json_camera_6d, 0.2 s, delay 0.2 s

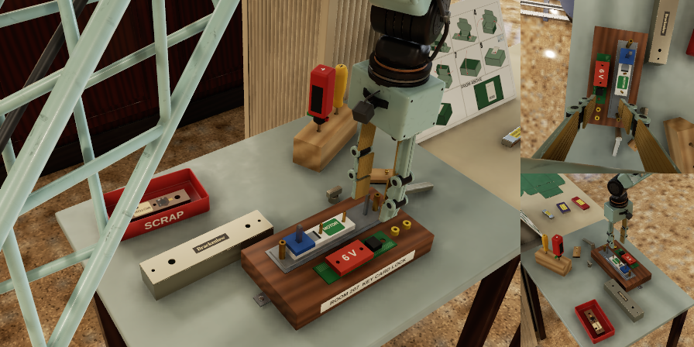R 200 39 964, -1 78 62, -56 -52 65, 58. Base. Camera 778, 0 -78 -63
{"arm": {"position": [0.200, 0.039, 0.964], "rotation": [-0.829, 0.338, -0.445, -0.558, -0.521, 0.645], "gripper": 0.058}, "base": [0.000, 0.000, 0.000]}

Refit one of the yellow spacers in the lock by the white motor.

{"arm": {"position": [0.270, 0.053, 1.002], "rotation": [-0.830, 0.352, -0.433, -0.558, -0.522, 0.646], "gripper": 0.058}, "base": [0.000, 0.000, 0.000]}
